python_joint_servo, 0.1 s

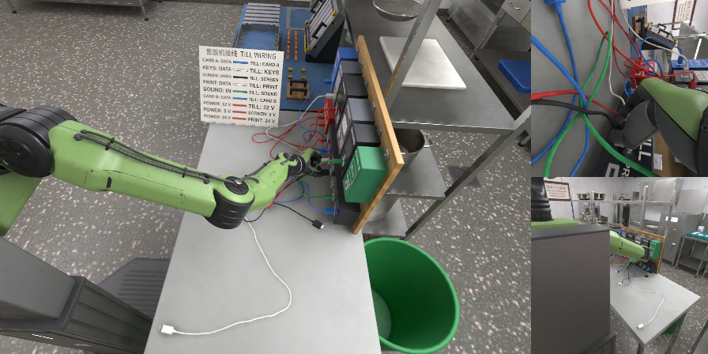R joints -20 66 67 -20 25, 366 -747 872, -1 -75 -66, 100 -3 2, 5, tips 15 32 124, 16 60 125, 6 44 74, -10 40 66. Torso joints 747. Base. Camera -249 -555 1628, 61 0 -79, 3 -100 2
arm.servo_j([-0.353, 1.149, 1.167, -0.347, 0.442])
arm.gripper.move(0.005)
arm.move_thumb(0.015, 0.032, 0.124)
arm.move_index(0.016, 0.060, 0.125)
arm.move_middle(0.006, 0.044, 0.074)
arm.move_ring(-0.010, 0.040, 0.066)
torso.move(0.747)
base.move(0.000, 0.000, 0.000)

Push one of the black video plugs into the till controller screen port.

arm.servo_j([-0.352, 1.148, 1.166, -0.346, 0.440])
arm.gripper.move(0.000)
arm.move_thumb(0.015, 0.034, 0.124)
arm.move_index(0.016, 0.056, 0.125)
